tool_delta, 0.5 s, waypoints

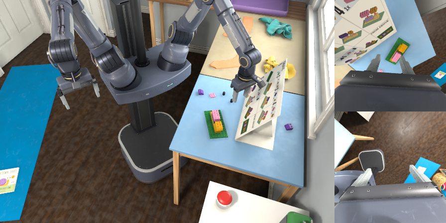R -345 704 681, 0 100 0, -86 0 -51, 110. L 321 878 846, 0 100 -1, -87 0 -50, 56. Base. Camera 1886, -2 75 66, 100 3 0

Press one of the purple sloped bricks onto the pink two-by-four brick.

R500500500 L518435401500499460500 B500500500
